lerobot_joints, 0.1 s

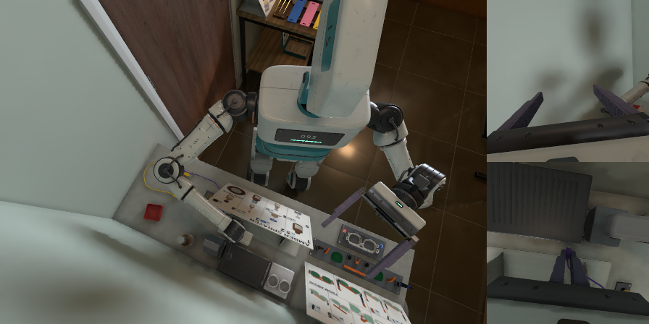R joints 77 44 -98 100 -104 74 76, 457 -214 55, 3 -1 -100, -31 -95 0, 12. L joints 53 33 -10 136 -118 73 14, 466 78 554, 69 -72 -7, -73 -68 -12, 128. Torso joints 388. Base. Camera 478 -151 1151, -32 -6 -95, -10 99 -3
{"right_j1.pos": 76.9, "right_j2.pos": 44.4, "right_j3.pos": -98.3, "right_j4.pos": 99.7, "right_j5.pos": -104.4, "right_j6.pos": 74.3, "right_j7.pos": 76.5, "right_grip.pos": 9, "left_j1.pos": 52.6, "left_j2.pos": 32.8, "left_j3.pos": -10.2, "left_j4.pos": 135.5, "left_j5.pos": -117.7, "left_j6.pos": 73.1, "left_j7.pos": 14.2, "left_grip.pos": 100, "t1.pos": 388.3, "forward.pos": 0.0, "left.pos": 0.0, "turn_left.pos": 0.0}

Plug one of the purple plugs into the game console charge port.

{"right_j1.pos": 75.7, "right_j2.pos": 42.8, "right_j3.pos": -98.5, "right_j4.pos": 96.9, "right_j5.pos": -105.0, "right_j6.pos": 72.9, "right_j7.pos": 75.4, "right_grip.pos": 0, "left_j1.pos": 52.5, "left_j2.pos": 32.8, "left_j3.pos": -10.1, "left_j4.pos": 135.5, "left_j5.pos": -117.6, "left_j6.pos": 73.1, "left_j7.pos": 14.2, "left_grip.pos": 100, "t1.pos": 388.4, "forward.pos": 0.0, "left.pos": 0.0, "turn_left.pos": 0.0}
